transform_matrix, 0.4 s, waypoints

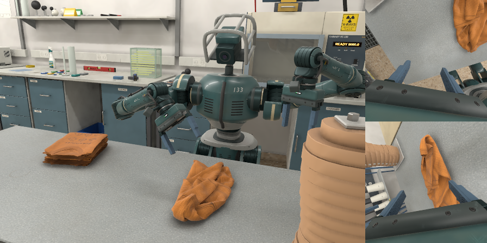R 510 -51 965, 32 60 -73, -7 -76 -65, 110. L 437 294 1044, 1 0 -100, -56 -83 0, 77. Base. Camera 1321 219 1302, -90 -31 -29, -33 94 2
right matrix: 0.946 -0.070 0.317 0.510 -0.258 -0.755 0.602 -0.051 0.197 -0.652 -0.732 0.965; gripper: 0.110
left matrix: 0.829 -0.559 0.013 0.437 -0.559 -0.829 -0.004 0.294 0.014 -0.004 -1.000 1.044; gripper: 0.077
base: 0.000 0.000 0.000

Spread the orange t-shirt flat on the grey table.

right matrix: 0.932 -0.149 0.329 0.496 -0.216 -0.960 0.177 0.023 0.290 -0.236 -0.927 0.950
left matrix: 0.829 -0.559 0.013 0.436 -0.559 -0.829 -0.005 0.294 0.014 -0.003 -1.000 1.044
